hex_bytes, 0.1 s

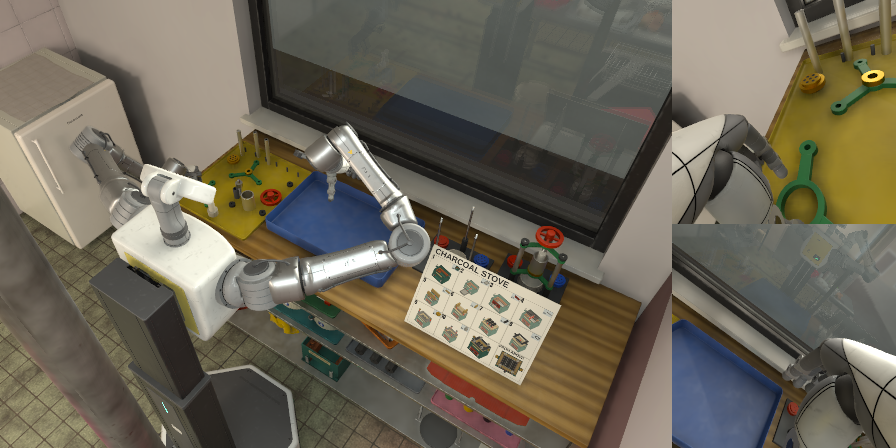R 4 1152 1214, 0 100 0, 57 0 82, 104, tips 9 -10 133, 25 112 135, 6 113 135, -11 113 131. L -585 1589 1660, 14 99 0, 4 -1 -100, 30, tips 13 -19 134, 17 -82 136, 7 -47 80, -11 -43 71. Base. Camera 2407, -1 74 67, 100 1 0

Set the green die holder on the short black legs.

800800800800800800000800800800800800800800800800800800800800800800800800800B7A800800800800800800800800800800800800800800800
